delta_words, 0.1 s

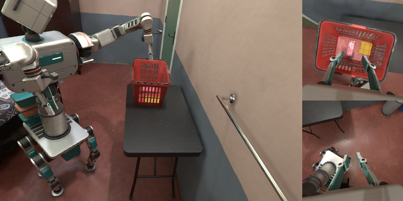R -410 572 673, 20 98 -4, 6 -6 -100, 30. L 48 549 1347, 21 98 6, 1 6 -100, 70. Camera 896, 5 58 81, 100 -9 0

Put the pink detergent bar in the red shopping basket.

done
